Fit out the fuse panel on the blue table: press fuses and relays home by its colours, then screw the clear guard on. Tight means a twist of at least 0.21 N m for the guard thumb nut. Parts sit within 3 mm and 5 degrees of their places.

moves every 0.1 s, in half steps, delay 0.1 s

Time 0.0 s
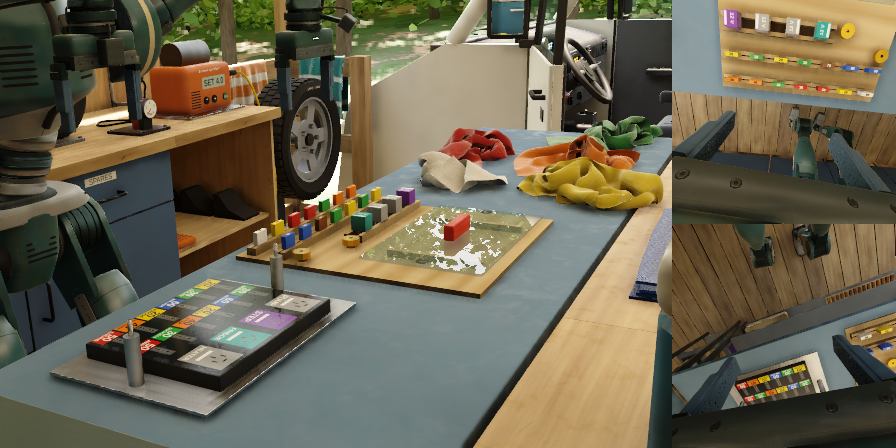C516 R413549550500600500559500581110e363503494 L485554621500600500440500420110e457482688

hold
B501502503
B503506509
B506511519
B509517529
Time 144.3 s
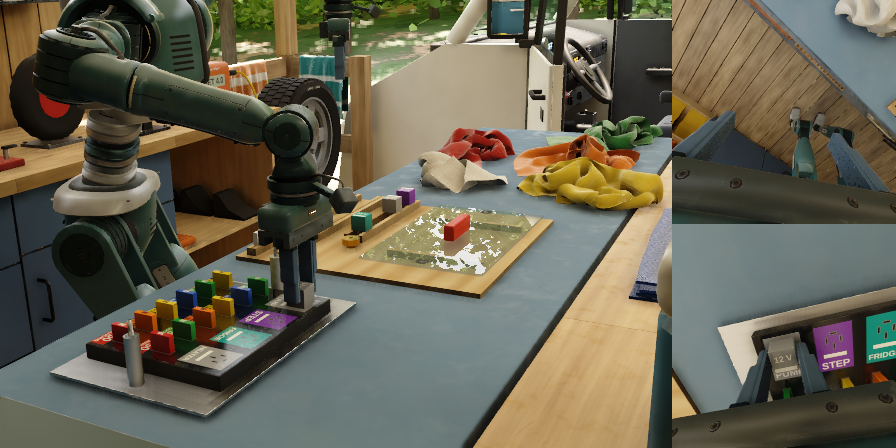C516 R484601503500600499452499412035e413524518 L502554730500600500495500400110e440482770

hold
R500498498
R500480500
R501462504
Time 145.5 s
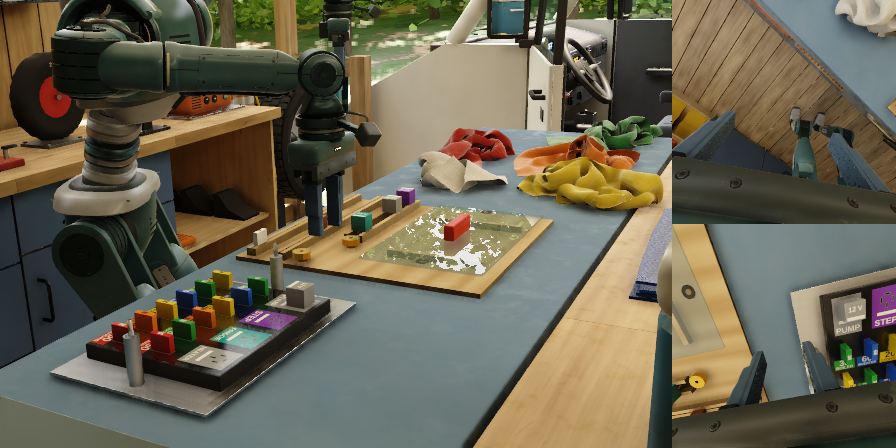C516 R494585531500600499452499412044e419523519 L501554730500600500495500400110e440482770

R539494605e564498515
R539496605e564494517
R541498604502500500500
R539500605
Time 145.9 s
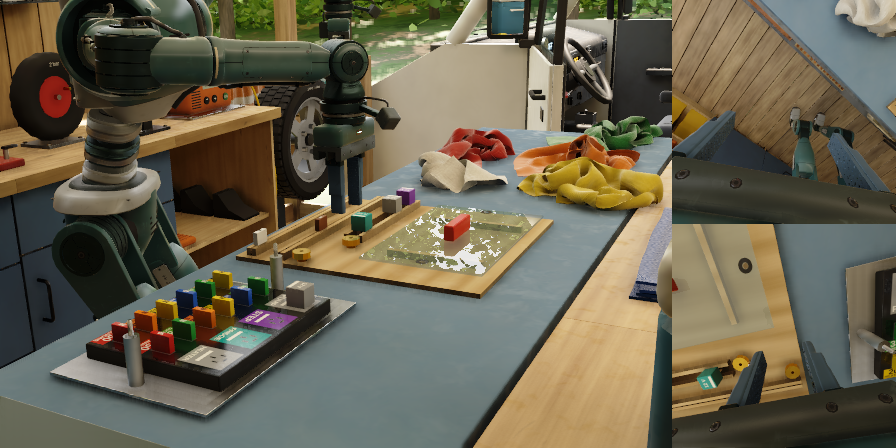C516 R502584553500600499452499412044e432523522 L501554730500600500495500400110e441482770

R539500605
R539500605
R541502604
R539504603e577500555
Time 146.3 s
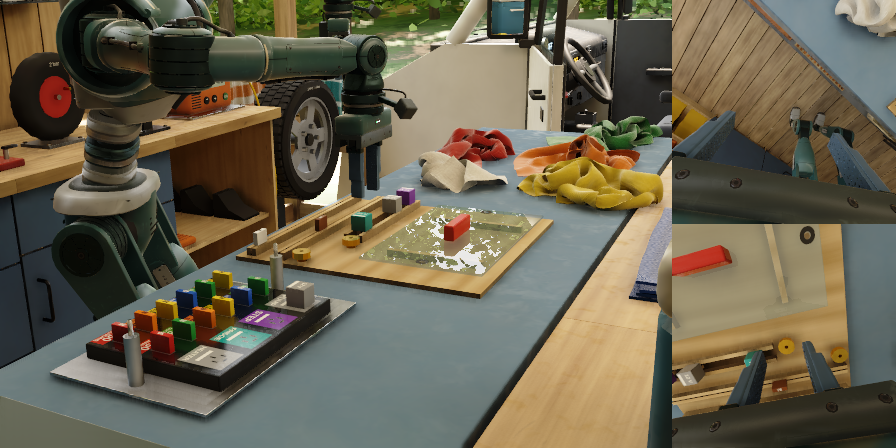C516 R510584575500600500452500412044e447524529 L501554730500600500495500400110e440482770

R539506603e572500558
R539506605e571504566
R539510605e566504569
R539512605e560506574
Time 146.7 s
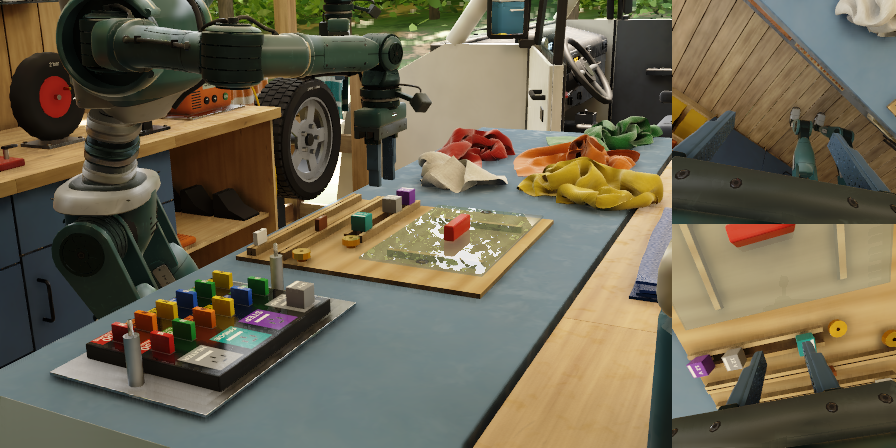C516 R518586597500600500452500412044e463524542 L501554730500600500495500400110e441482770

R539516603
R539518603
R536526597502500498500
R533530590
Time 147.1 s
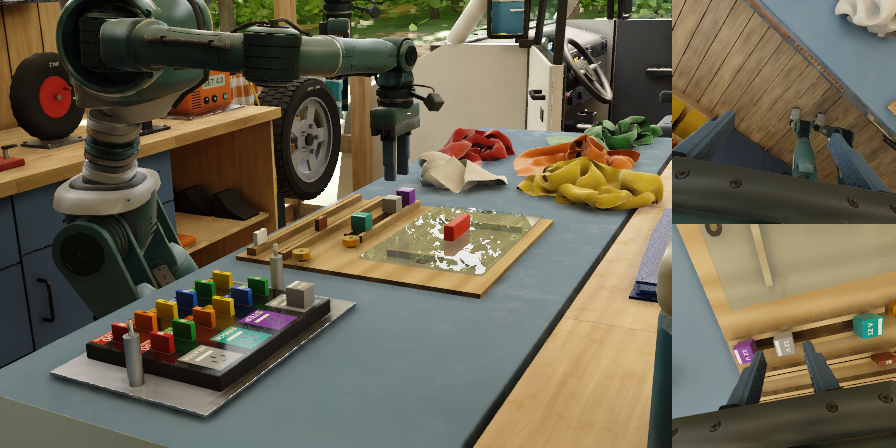C516 R526589619500600500452500412044e475526560 L501554730500600500495500400110e441482770

R524534565
R515532538
R507520515
R503508506
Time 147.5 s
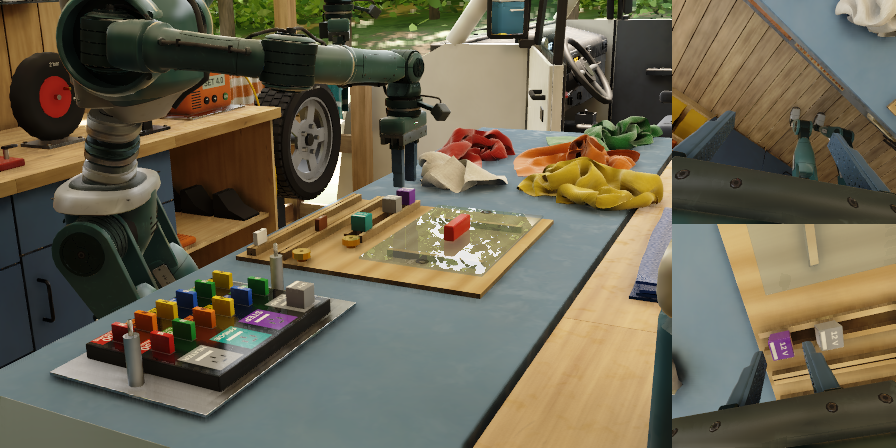C516 R530596631501600500452501412044e480530573 L502554730500600500495500400110e441482770

hold
hold
R500510500500500502500
R500524500
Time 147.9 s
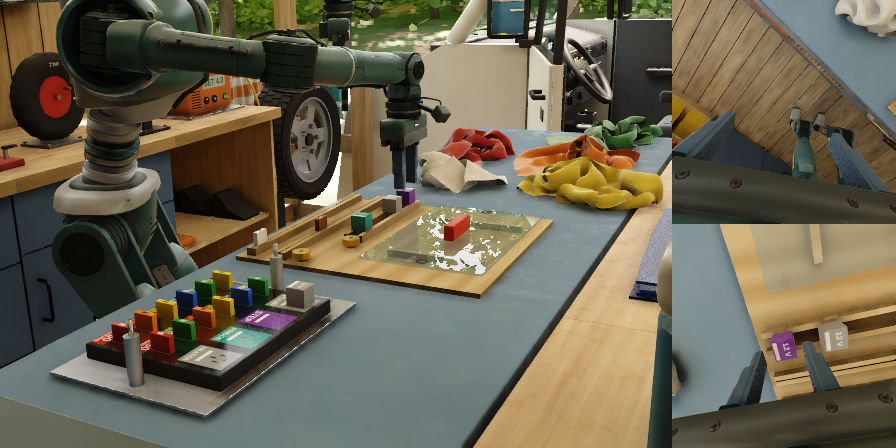C516 R530596631501600501452501412044e481531574 L501554730500600500495500400110e441482770

R500534500498500502500
R500534500
R500522500
R500510500
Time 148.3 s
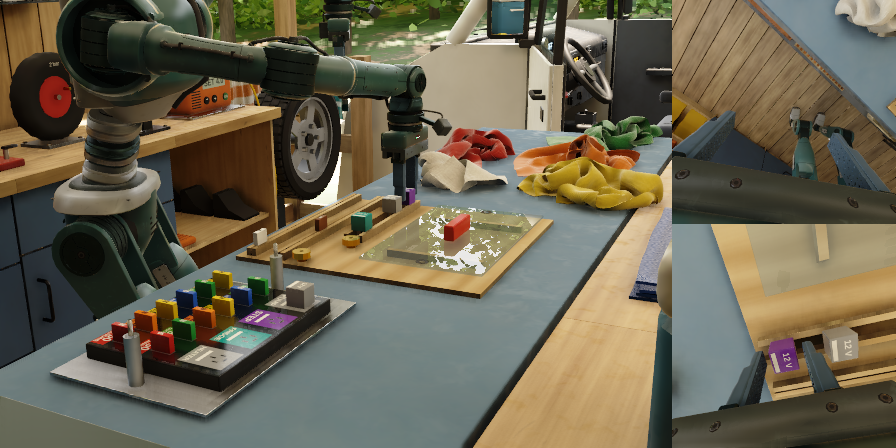C516 R530603631500600500452500412044e481534576 L502554730500600500495500400110e441482770

hold
hold
R500500500500500500460
R500500500500500500460
R500500500500500500460
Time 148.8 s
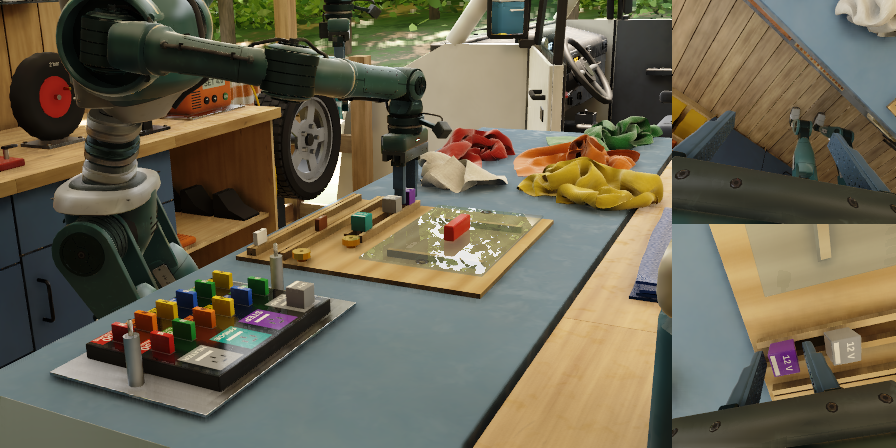C516 R530603631500600500452500412040e481534576 L501554730500600500495500400110e441482770

hold
hold
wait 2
R500498500
R500494500
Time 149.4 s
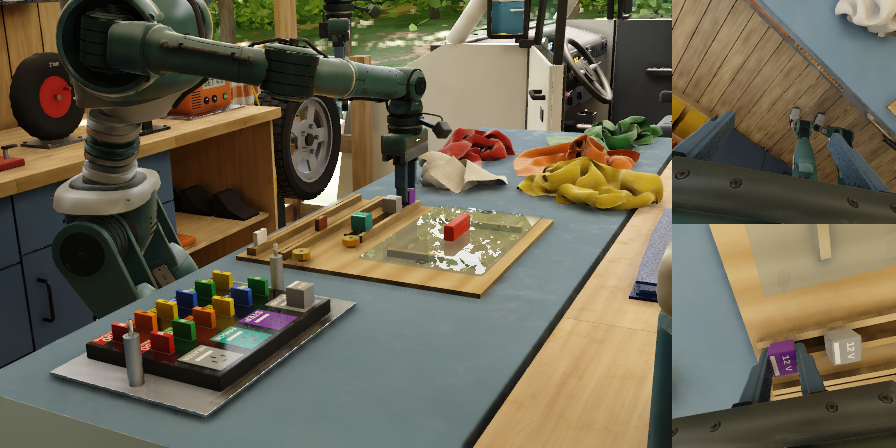C516 R530603631500600500452500412027e481534576 L501554730500600500495500400110e441482770

R499476496500496500500
R496456489500492500500
R485442464500482500500
R474440438500474500500
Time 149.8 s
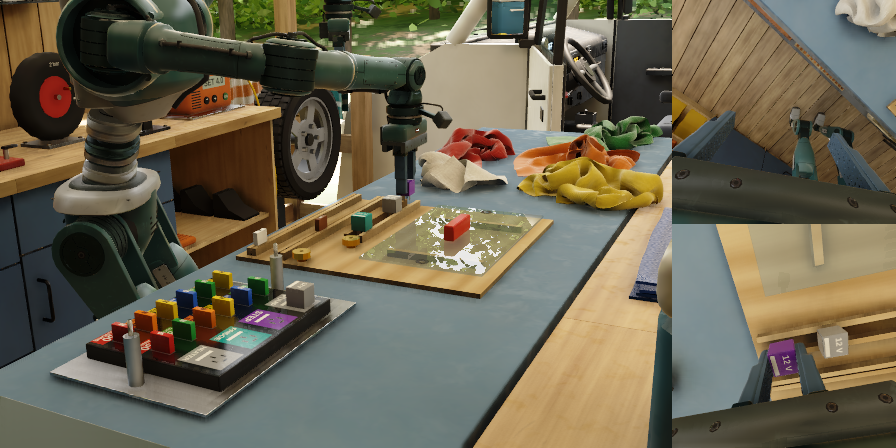C516 R530597630500600500456500410027e480532574 L502554730500600500495500400110e441482770

R466448415500470500500
R462458403500468500500
R461470399500468502500
R461476397500468502500
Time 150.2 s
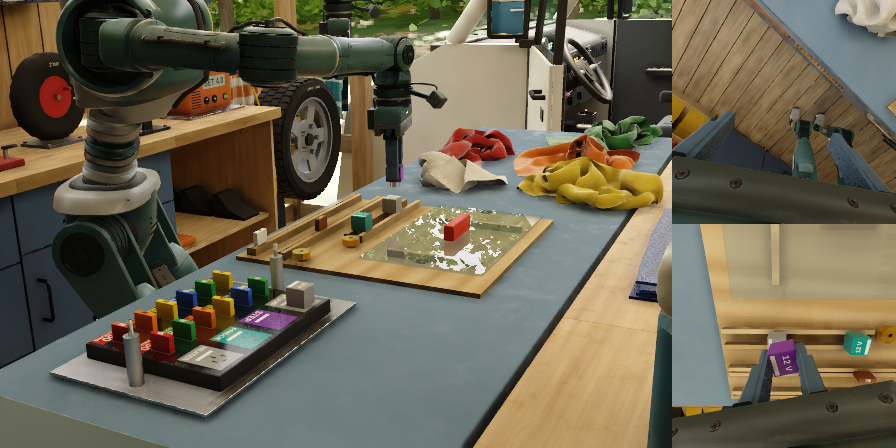C516 R523587611501600500476500403027e474526557 L501554730500600500495500400110e441482770

R459484396500470502500
R459486396500470500500
R459488396498468500500
R459490396498468500500
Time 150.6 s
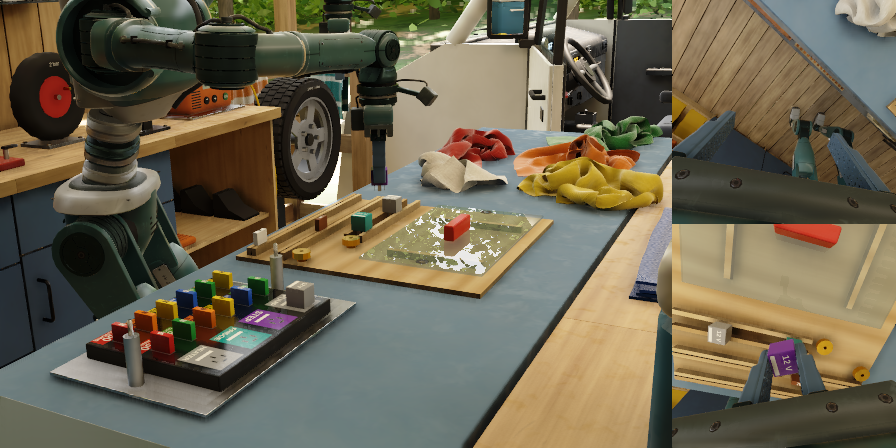C516 R515583590500600500498500400027e461524540 L501554730500600500495500400110e441482770

R459494396500468500500e425490445
R459496396500468502500e424488451
R459496396500468502500
R459498396498468500500
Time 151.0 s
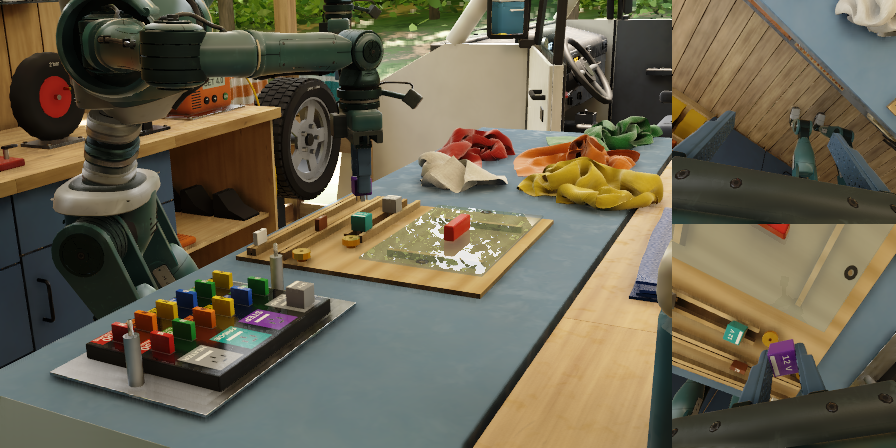C516 R506582567500600500522500402027e445522528 L501554730500600500495500400110e440482770

R459500396498468500500
R459502396500468500500
R458504394500468500500
R459506396500468500500
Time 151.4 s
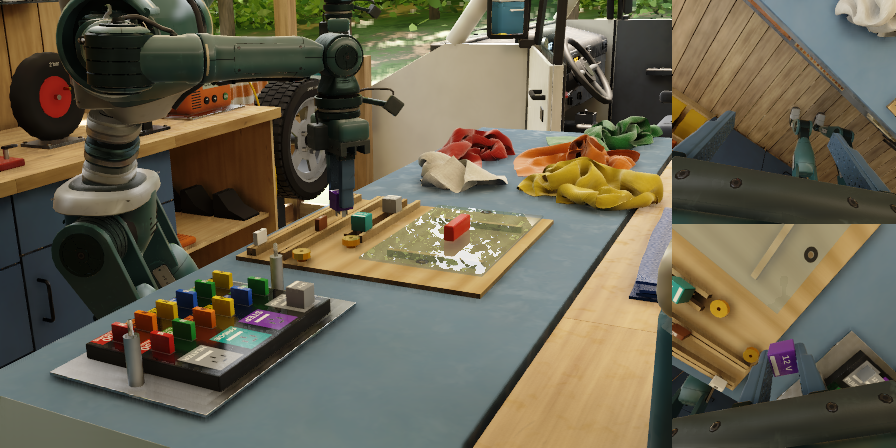C516 R498582545500600500543500410027e429522521 L502554730500600500495500400110e440482770

R459508396500468500500
R459510396500468500500
R459512396498468500500
R459516398498468500500
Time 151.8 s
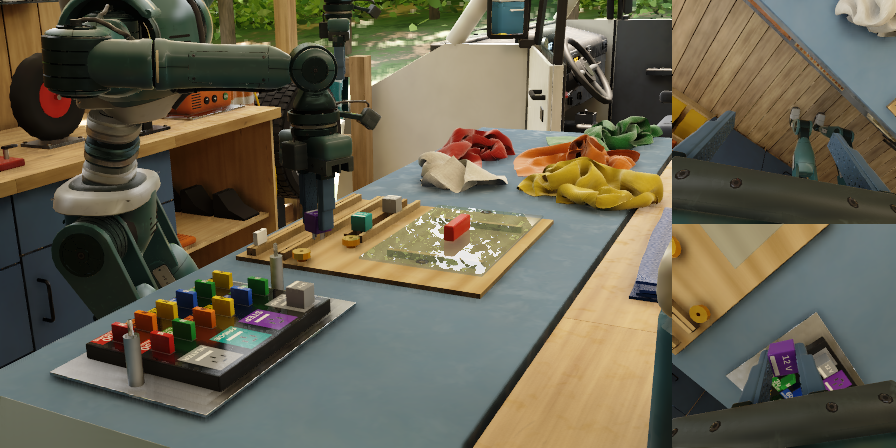C516 R490584523500600500563500422027e416522518 L501554730500600500495500400110e440482770

R459520398500468500500
R459526400500468500500
R462534405498468500500
R466540413498470500500
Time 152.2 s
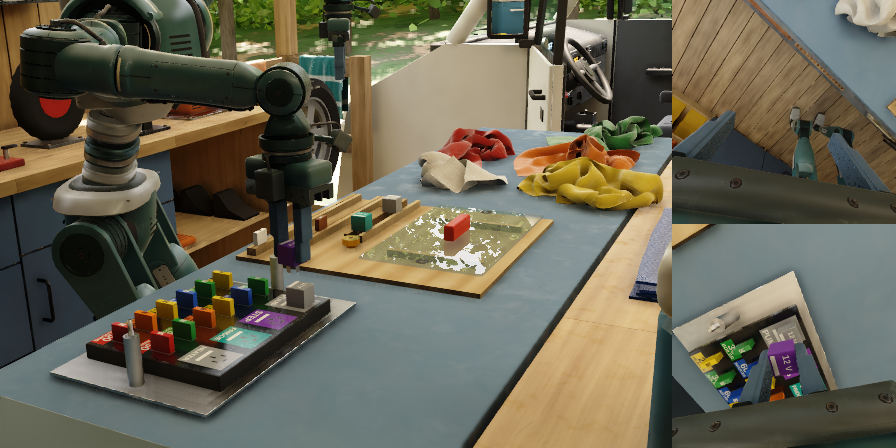C516 R481589502500600500579500438027e409522518 L501554730500600500495500400110e440482770

R477540439500476500500
R488538466500482500500
R496524487
hold
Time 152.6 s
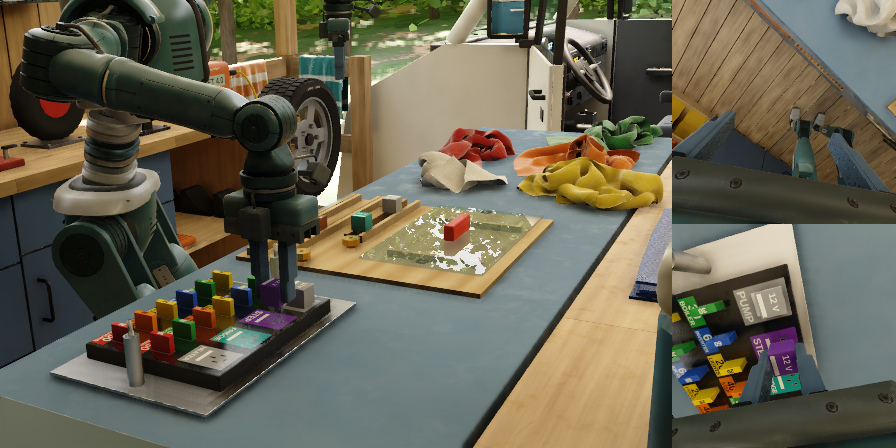C516 R477597490499600500587501452027e409523518 L501554730500600500495500400110e440482770

hold
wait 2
R502504500
R502510498498500498500
R500514498
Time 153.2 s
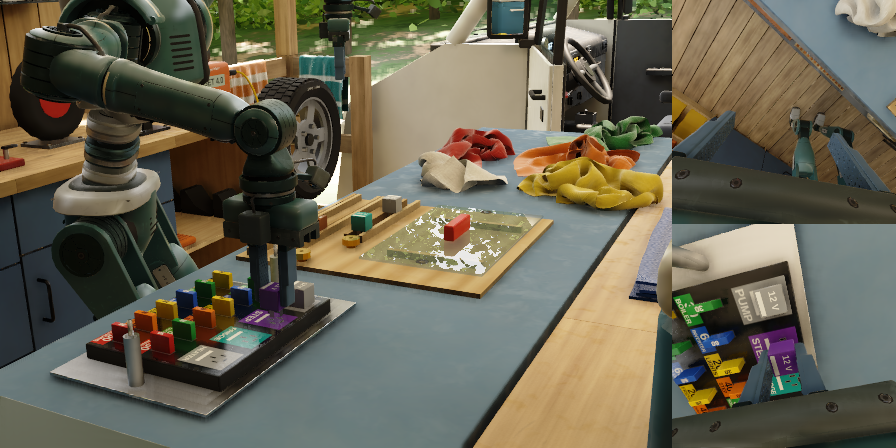C516 R477597490500600500587500452027e410523518 L501554730500600500495500400110e440482770

R498518500
R500522500
R500528500
R500532500
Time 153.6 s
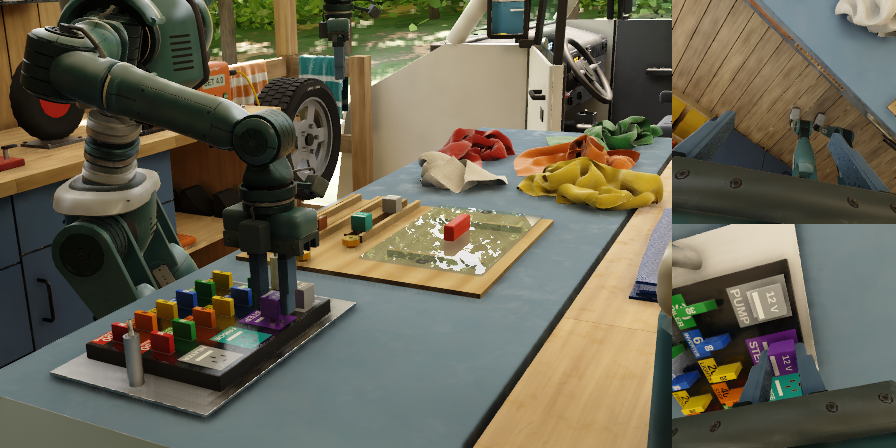C516 R477600490500600499587499452027e410524518 L501554730500600500495500400110e440482770

R500538500
R502538498
hold
hold
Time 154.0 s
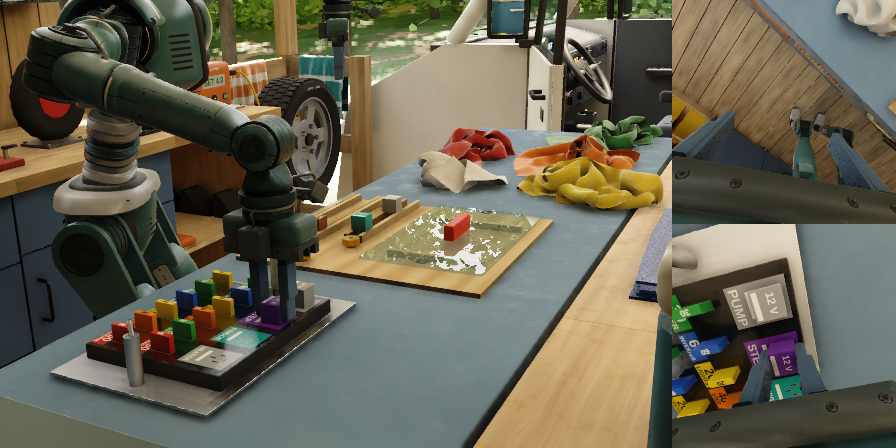C516 R477602490501600499587499451027e411524518 L501554731500600500495500400110e441482770

hold
R500514500
R500500500
R500496500
hold
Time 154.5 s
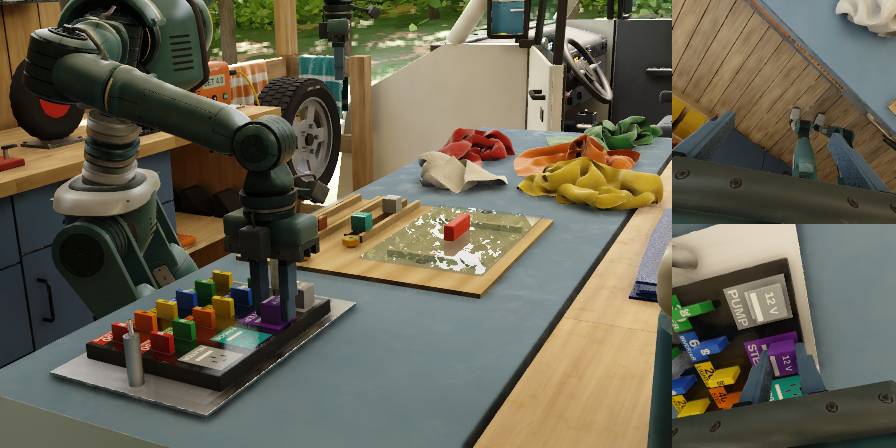C516 R477602490500600499587499451027e410524518 L501555730500600500495500400110e440483770

hold
hold
R502496500500500500517
hold
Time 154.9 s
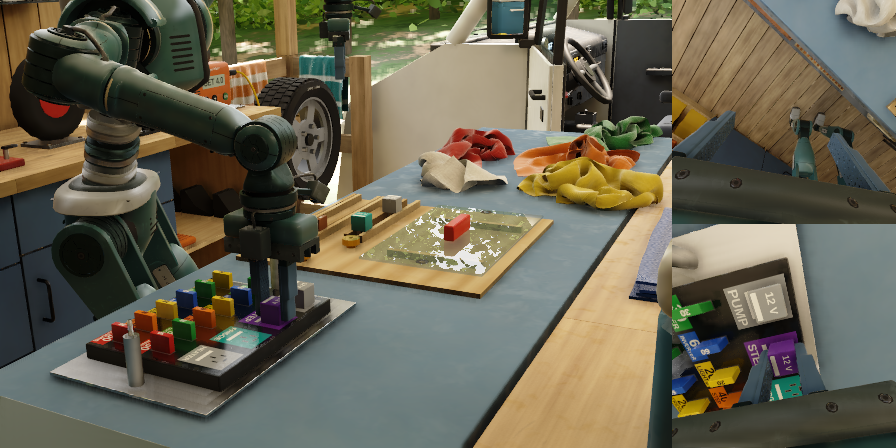C516 R477602490500600499587499451028e410524518 L502554730500600500495500400110e440482770

R500498500
hold
R500498500
R500480500
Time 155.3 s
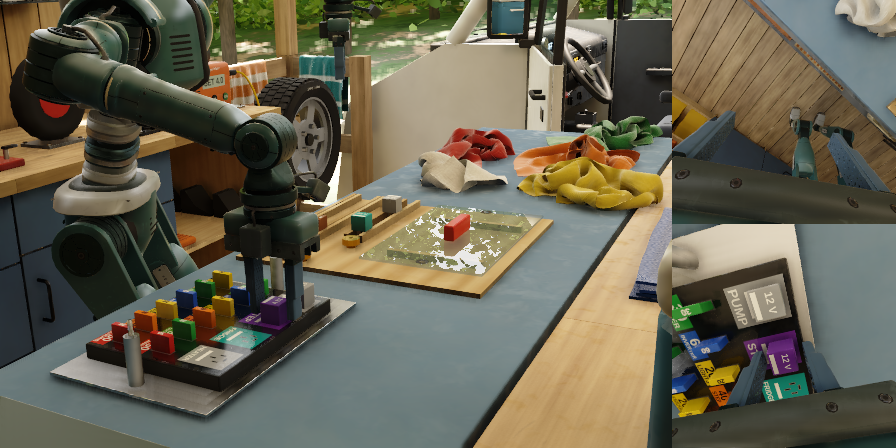C516 R477601490500600499587499451044e410524518 L502554730500600500495500400110e440482770

R501460504
R507446525
R515444550
R524454577
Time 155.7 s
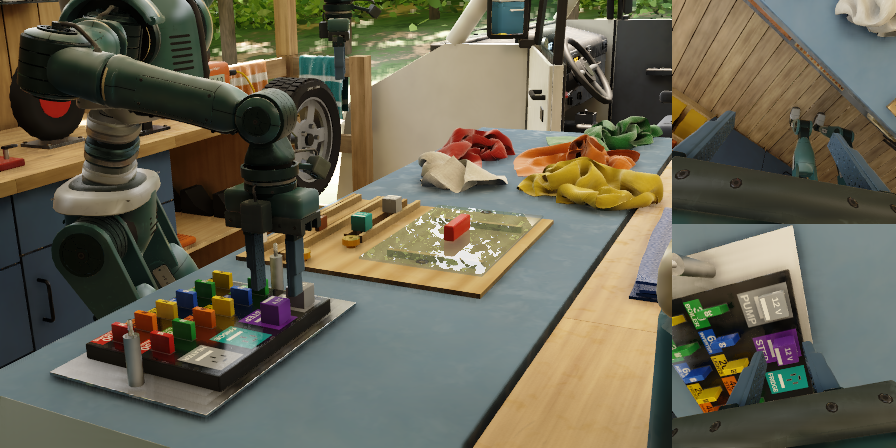C516 R478593493500600499587499451044e408523518 L501554730500600500495500400110e440482770

R532466596
R534478608
R536484609
R536490609
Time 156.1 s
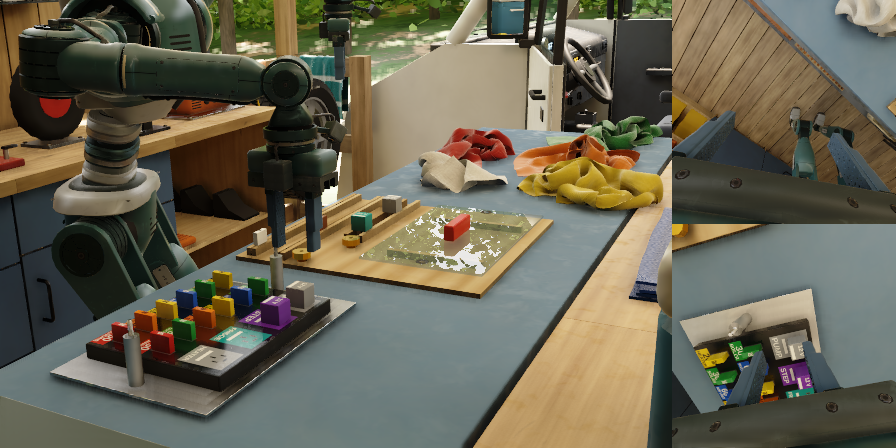C516 R484586514500600499587499451044e409522518 L501554730500600500495500400110e440482770

R534494610e543498502 Le500500500
R535498612
R539496611502500500500
R534502610
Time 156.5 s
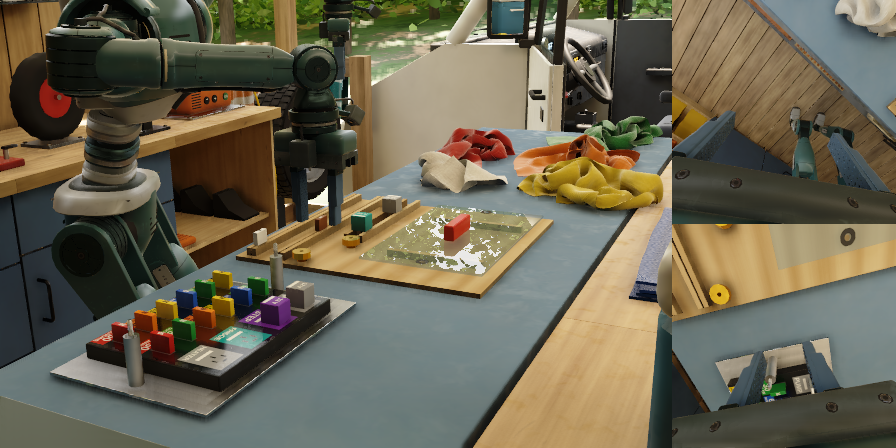C516 R491584537500600499587499451044e417522518 L501554730500600500495500400110e440482770

R536504609
R536506609
R537510611
R536514609e583502534
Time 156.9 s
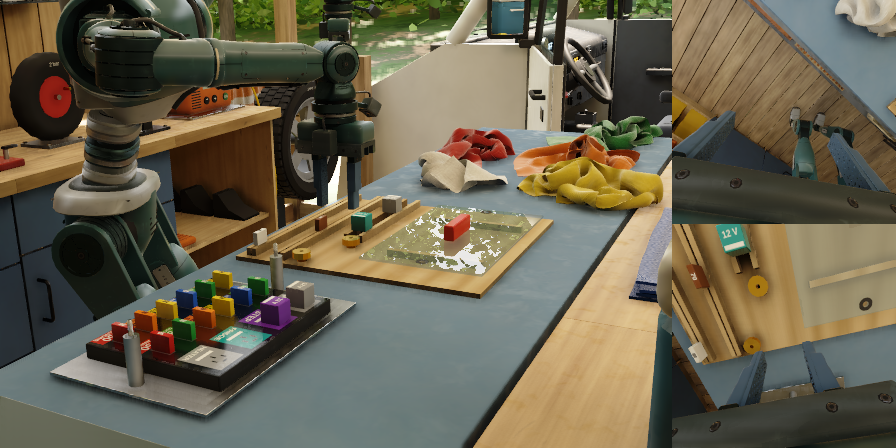C516 R499585560500600499587500451044e432523522 L501554730500600500495500400110e440482770

R534518610
R533524604
R532532596
R523538569
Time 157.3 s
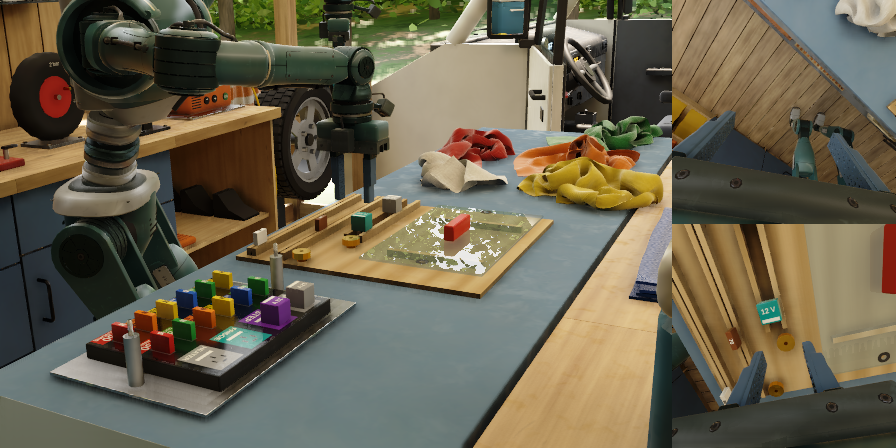C516 R505590583500600499587500451044e449525530 L502554730500600500495500400110e440483770

R514538542
R505524515
R501508504
hold
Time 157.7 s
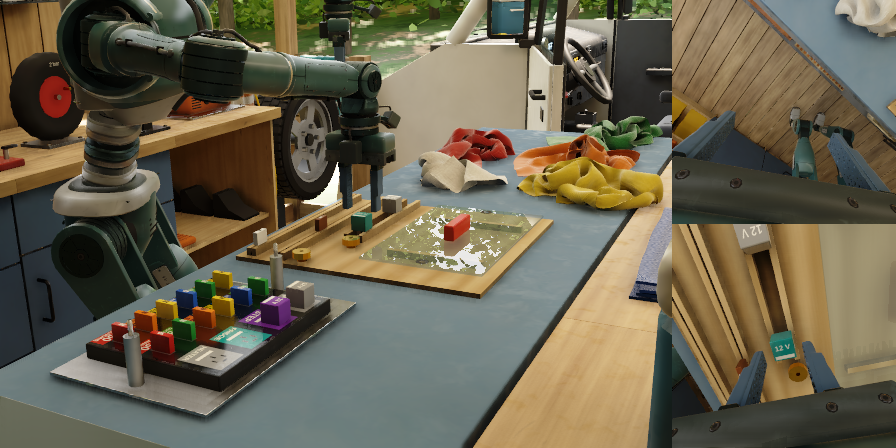C516 R507596591500600500587500451044e457528536 L502554730500600500495500400110e440483770

hold
R500512500
R500524500
R498534500
R500532500
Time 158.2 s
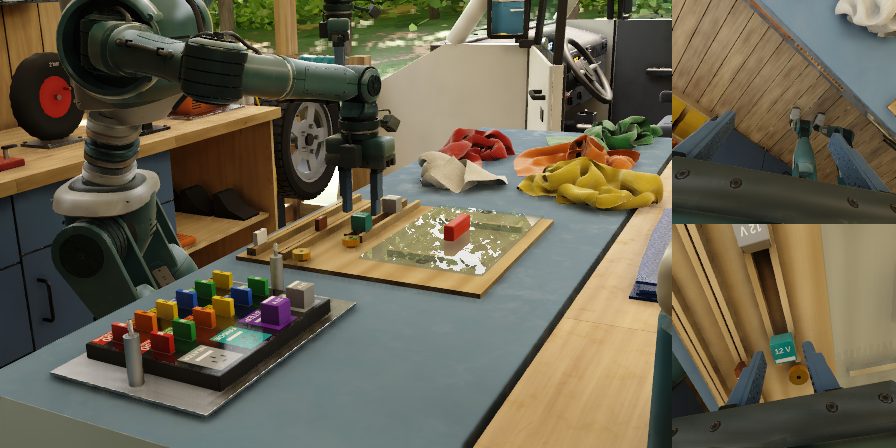C516 R507598591500600500587500451044e457529536 L501554730500600500495500400110e440483770

R500522500
R500510500
hold
hold
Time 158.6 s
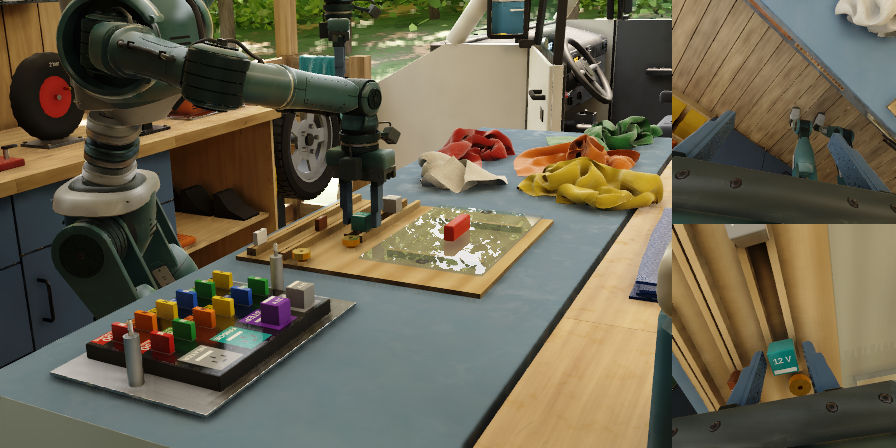C516 R507603591500600500587500451044e457531537 L502554730500600500495500400110e440483770

R500498500502500500460
R500498500502500500460
R500500500500500500461
hold
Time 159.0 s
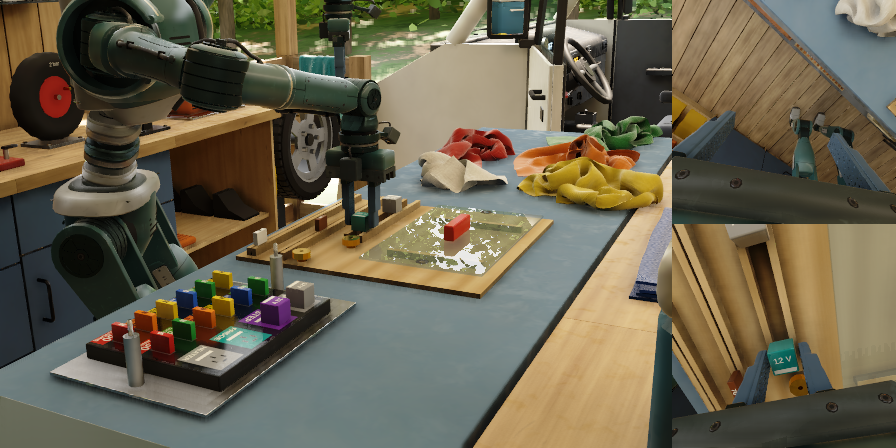C516 R507603591500600501587500451030e457531537 L501554730500600500495500400110e440483770

hold
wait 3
R500496500
R499480496500504500500
R496460489500508500500
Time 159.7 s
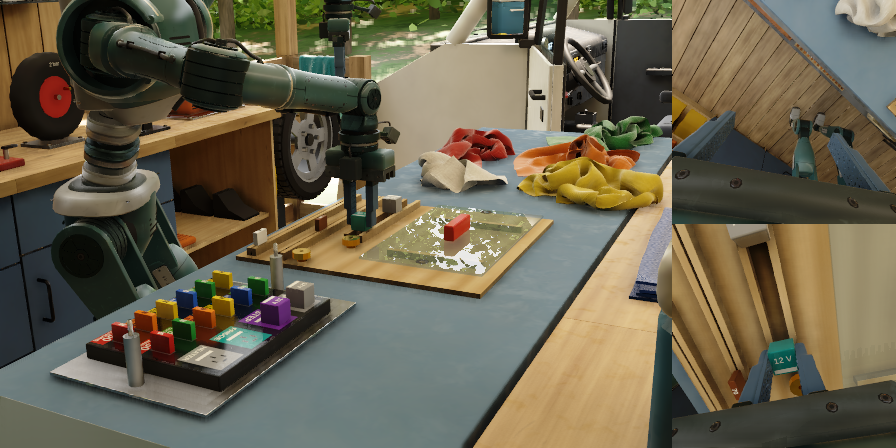C516 R507602591500600500587500451027e457531537 L502554730500600500495500400110e440483770

R487452462500518500500
R478452433500530500500
R470462412500536500500e432474453
R467470406500538500500
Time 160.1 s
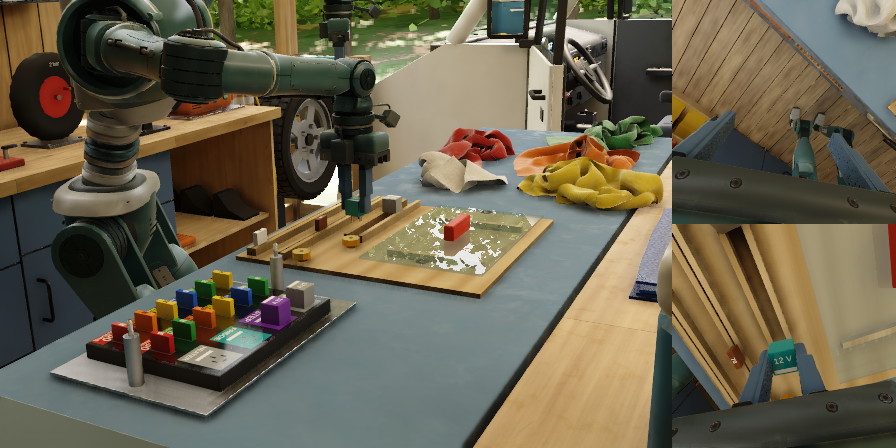C516 R504593581501600500578500438027e451527532 L502554730500600500495500400110e440483770

R464476403500538502500
R464480403500536502500
R466484401498536500500
R466486401498538500500
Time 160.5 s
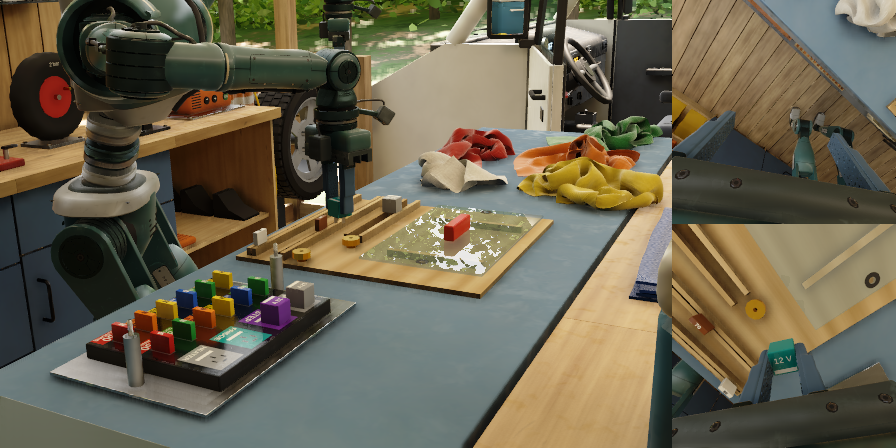C516 R497588560500600501559500419027e435524523 L502554730500600500495500400110e440483770

R466488401500538500500
R466492401500536500500
R466494403500536500500
R466494403498538500500
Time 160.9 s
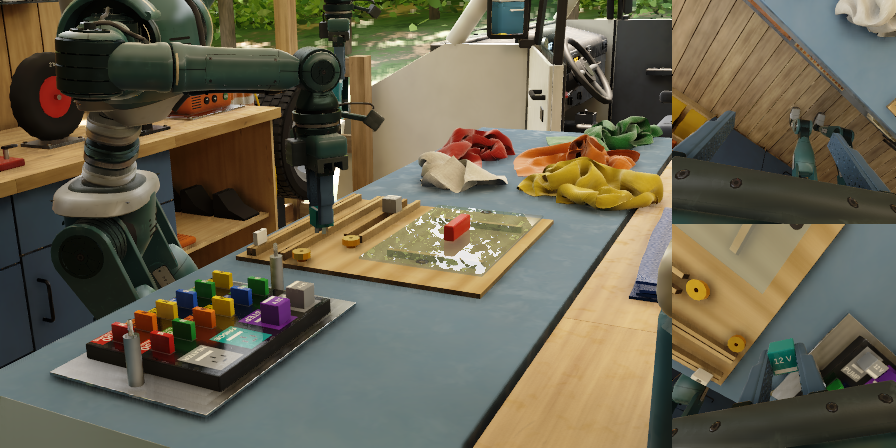C516 R491586539500600500535500406027e420524519 L501554730500600500495500400110e440483770

R466496401498538500500
R465498399500538500500
R466500401500536500500
R466504403500536500500
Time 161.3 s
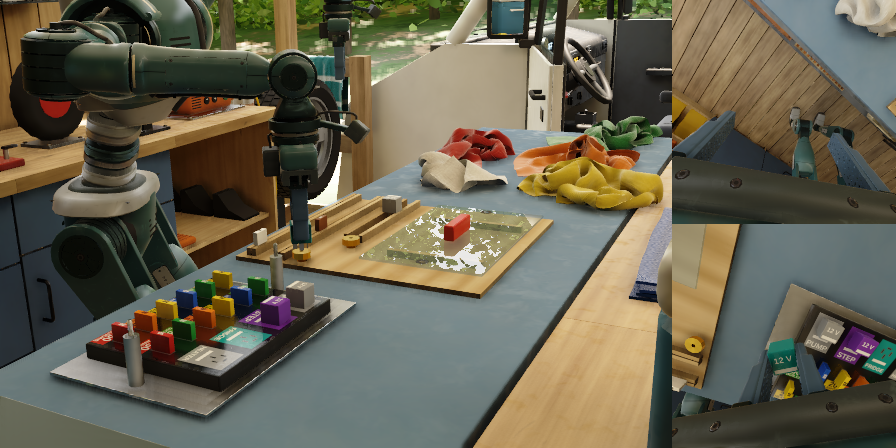C516 R484585518500600500508500400027e409523518 L501554730500600500495500400110e440483770

R466506403498538500500
R464510401498538500500
R464514403500536500500
R466518405500536500500
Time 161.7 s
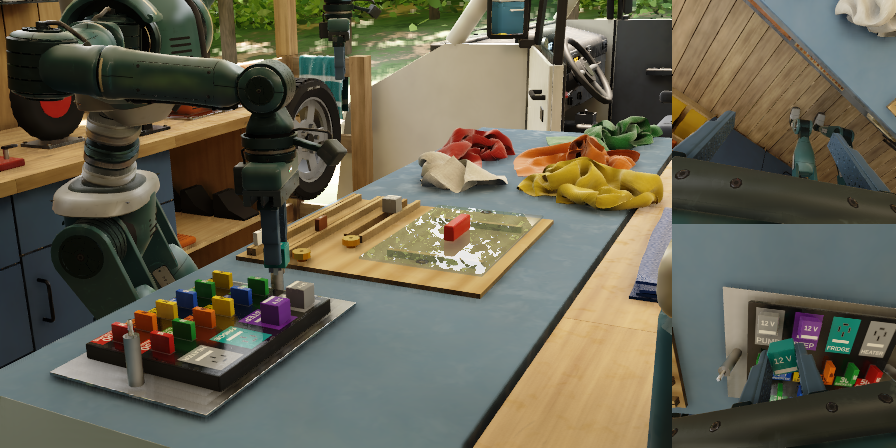C516 R477587497500600500481500402027e405523518 L501554730500600500495500400110e440483770

R469528410498536500500
R473536420498534500500
R482540444498526498500
R490536469498518498500
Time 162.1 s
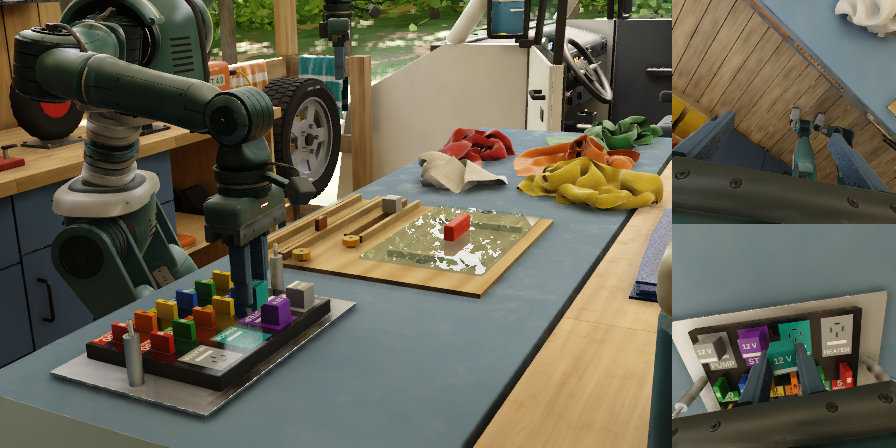C516 R471593479500600500457500410027e407523518 L502554730500600500495500400110e440483770

R496524489500510500500
R500508498500504500500
hold
hold
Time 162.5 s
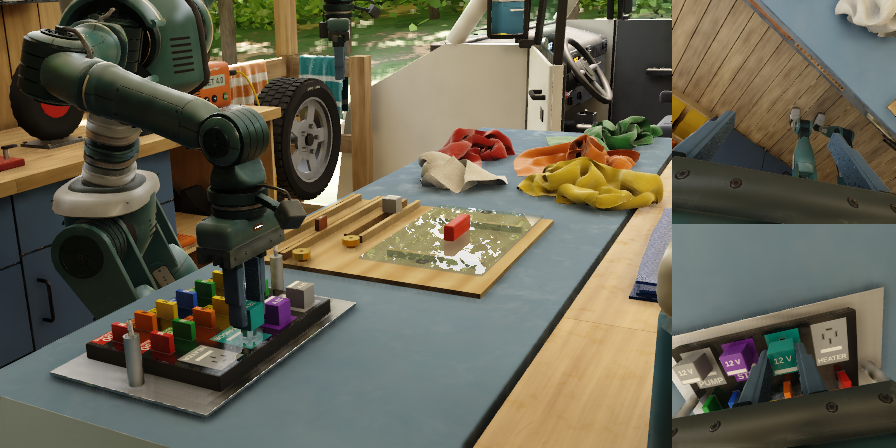C516 R470597477500600499452499413027e409524518 L502554730500600500495500400110e440483770

hold
R500500500
R500502500
R500506500500500502500e508494501
R500512500
R500516500
